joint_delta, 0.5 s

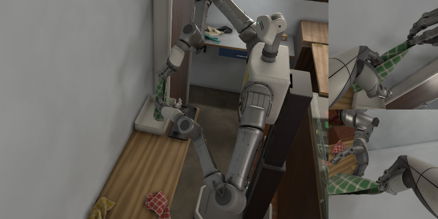R joints 122 47 -99 130 49 -32 31, 508 127 581, 63 11 -77, -17 98 0, 0, tips 18 46 135, 28 52 135, 7 53 137, -12 51 131. L joints 2 62 -32 144 0 -21 135, 462 132 455, 14 -98 -14, -99 -14 0, 65, tips 12 -10 134, 25 -91 135, 7 -92 135, -12 -92 132. Torso joints 906. Base. Camera 178 1222 1371, 21 -72 -66, -96 -29 1

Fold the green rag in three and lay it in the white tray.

R501500500500501501499500t503527488i492486494m499490495 L494495499496497505495500t500500500i500500500m500500500r500500500 B500500500
